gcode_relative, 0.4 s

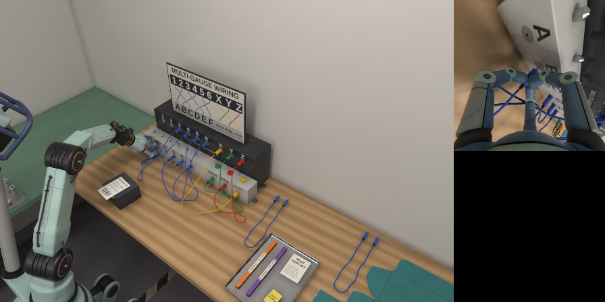R 639 181 46, 64 -16 -75, 39 -78 49, 6, tips 0 -13 134, 5 3 128, -11 9 134. Base. Camera -168 -976 1186, 58 50 -65, 64 -77 -3

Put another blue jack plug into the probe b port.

G91 G1 X3.2 Y0.8 Z0.9 A0.4 B-7.1 C-1.0 S0.0
M100 (thumb) 0.0 1.0 -0.7
M100 (middle) -0.7 1.0 0.9
